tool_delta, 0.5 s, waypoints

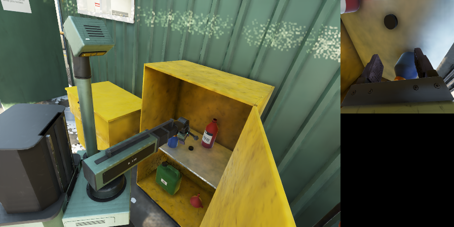R 206 695 921, 25 91 32, -42 40 -82, 67. Base. Camera 809, 7 48 88, 99 -14 0

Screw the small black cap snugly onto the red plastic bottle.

R546460537462483440500 B500500500
